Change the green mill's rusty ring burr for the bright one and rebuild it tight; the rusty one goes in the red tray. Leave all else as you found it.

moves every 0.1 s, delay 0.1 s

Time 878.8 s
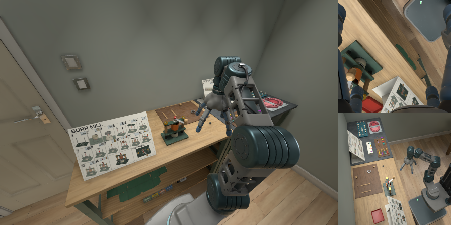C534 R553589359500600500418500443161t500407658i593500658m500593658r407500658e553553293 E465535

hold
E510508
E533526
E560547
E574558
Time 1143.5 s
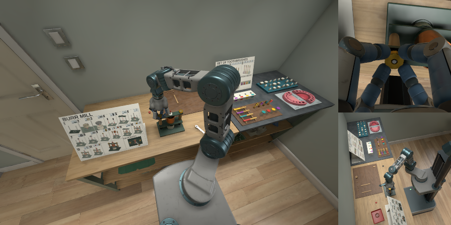C550 R485640363500600500592500460024t500478656i521500657m500521657r478500657e536551320 E485550

R500490499t500489500i512500500m500512500r489500500
R501481500500498500500t500483501i519500500m500518500r483500500
R509473501500490500500i515500500
R519471502501480501500i509500500r492500500
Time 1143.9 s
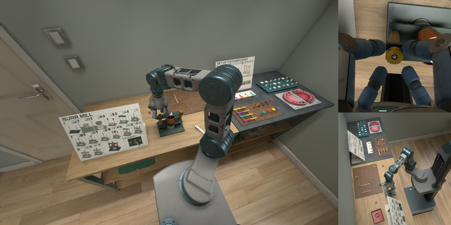C550 R485636363500600500592500461047t500467657i532500657m500532657r467500657e537550319 E485550

R535480502501473501500
R547492503501470501500
R552499504502469500500
R553500504502468500500
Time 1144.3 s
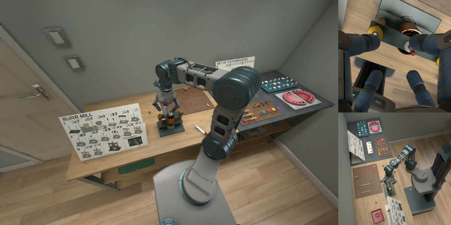C550 R501628365498600502600502501062t500459657i541500657m500541657r460500657e551548310 E485550

R553502504502468500500
R553504504502468500500
R552509503502468500500
R550514503502468499500
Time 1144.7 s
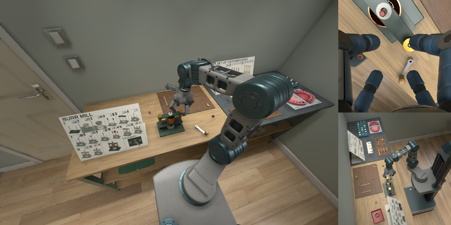C550 R523629366496600504589502546063t500459657i541500657m500541657r460500657e560547302 E485550

R546522504502469499500
R542529504503469499500
R536537503503468499500
R530542501503468499500
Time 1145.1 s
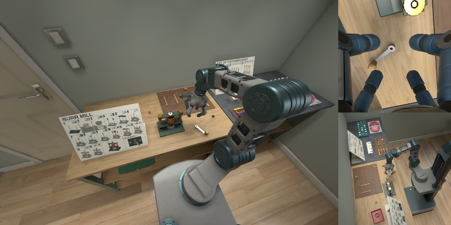C550 R542640368495600505559499581063t500459657i541500657m500541657r460500657e564548301 E485550

R522547501503469499500
R514549501504469499500e504509520
R508546501504471499500
R504539500503476499500
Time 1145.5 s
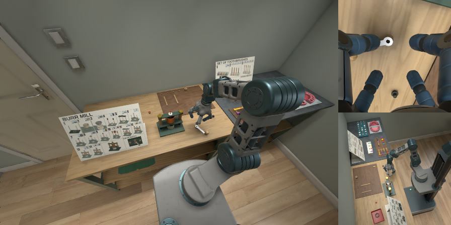C550 R551660368493600506517495598063t500459657i541500657m500541657r460500657e566551309 E485550

R500523500502486500500
R499509500501495500500
hold
hold
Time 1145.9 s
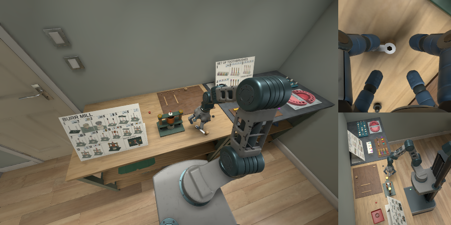C550 R552668368492599507499493600063t500459657i541500657m500541657r460500657e565553313 E485550

hold
hold
R500512500500499500500t500512500i489500500m500489500r511500500
R500524500
